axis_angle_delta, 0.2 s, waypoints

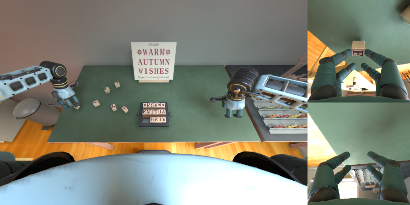R 342 -381 119, -4 -39 -92, 99 -12 1, 39, tips 18 -27 131, 19 27 131, -19 28 131, -19 -27 131. L 399 485 54, -36 16 -92, -41 -91 0, 26, tips 18 20 131, 19 -22 131, -19 -13 129, -19 13 129. Base. Head 0 60. Camera 120 0 585, 50 0 -87, 0 -100 0

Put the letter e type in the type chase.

right position: 0.0 0.0 0.0; rotation: 0.82 -0.57 0.02 0.1; gripper: 3.9; thumb: 0.0 0.0 0.0; index: 0.0 0.1 0.0; middle: 0.0 0.0 0.0; ring: 0.0 0.0 0.0
left position: -0.1 -0.9 3.2; rotation: -0.01 -0.03 -1.00 1.0; gripper: 1.1; thumb: 0.0 -0.5 -0.1; index: 0.0 0.9 -0.2; middle: 0.0 0.1 0.0; ring: 0.0 0.0 0.0
base: 0.0 0.0 0.0
head: 0.1 0.0
